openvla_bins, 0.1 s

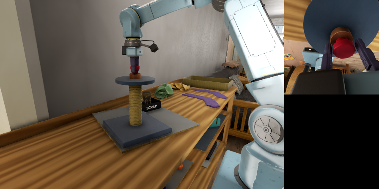R -36 -105 647, 0 97 26, 25 -25 94, 46. Camera 361, 0 -96 -26

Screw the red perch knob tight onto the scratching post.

132 128 128 127 91 118 165
